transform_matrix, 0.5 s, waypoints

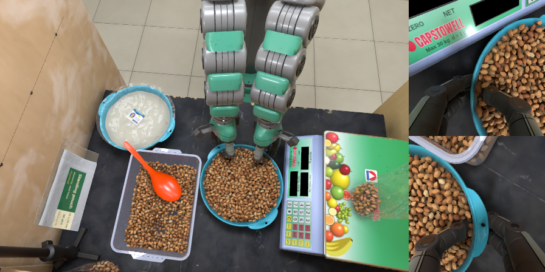R 829 -84 40, 28 3 -96, -78 -57 -25, 0, tips 0 -13 145, 12 2 145, -12 0 145. L 834 40 42, 33 8 -94, 81 -54 24, 0, tips 0 7 146, 12 -7 147, -12 -6 147. Camera 1116 -62 832, -38 -10 -92, -14 99 -4
right matrix: 0.553 -0.783 0.285 0.829 -0.822 -0.568 0.035 -0.084 0.135 -0.253 -0.958 0.040; gripper: 0.000; thumb: 0.000 -0.013 0.145; index: 0.012 0.002 0.145; middle: -0.012 0.000 0.145
left matrix: 0.489 0.805 0.334 0.834 0.836 -0.542 0.083 0.040 0.249 0.239 -0.939 0.042; gripper: 0.000; thumb: 0.000 0.007 0.146; index: 0.012 -0.007 0.147; middle: -0.012 -0.006 0.147

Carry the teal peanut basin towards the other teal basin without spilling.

right matrix: 0.549 -0.790 0.272 0.798 -0.825 -0.564 0.027 -0.085 0.133 -0.240 -0.962 0.040; thumb: 0.000 0.006 0.135; index: 0.012 -0.013 0.138; middle: -0.012 -0.013 0.138
left matrix: 0.490 0.806 0.331 0.804 0.834 -0.544 0.090 0.037 0.253 0.232 -0.939 0.042; thumb: 0.000 -0.015 0.133; index: 0.012 0.010 0.139; middle: -0.012 0.011 0.138
